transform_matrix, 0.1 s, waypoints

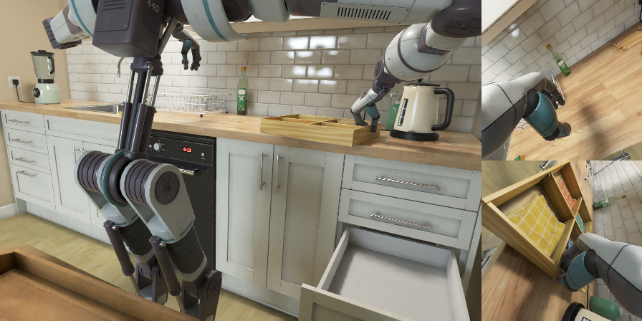R 652 -488 956, 44 -28 -85, 35 93 -13, 1, tips 21 46 153, 30 67 154, 6 69 153. L 621 349 1183, -1 0 -100, -100 0 1, 45, tips 21 -25 153, 30 -91 155, 6 -90 154. Base. Camera -654 -606 1128, 86 45 -25, 47 -88 3
right matrix: -0.826 0.350 0.443 0.652 0.242 0.928 -0.282 -0.488 -0.510 -0.126 -0.851 0.956; gripper: 0.001; thumb: 0.021 0.046 0.153; index: 0.030 0.067 0.154; middle: 0.006 0.069 0.153
left matrix: 0.002 -1.000 -0.005 0.621 -1.000 -0.002 -0.001 0.349 0.001 0.005 -1.000 1.183; gripper: 0.045; thumb: 0.021 -0.025 0.153; index: 0.030 -0.091 0.155; middle: 0.006 -0.090 0.154
base: 0.000 0.000 0.000

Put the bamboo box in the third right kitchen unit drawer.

right matrix: -0.803 0.423 0.419 0.628 0.307 0.897 -0.318 -0.473 -0.511 -0.126 -0.850 0.957; gripper: 0.000; thumb: 0.026 0.075 0.141; index: 0.029 0.048 0.146; middle: 0.006 0.062 0.150
left matrix: 0.002 -1.000 0.012 0.620 -1.000 -0.002 -0.002 0.350 0.002 -0.012 -1.000 1.183; index: 0.030 -0.090 0.155; middle: 0.006 -0.091 0.154
base: 0.000 0.000 -0.001
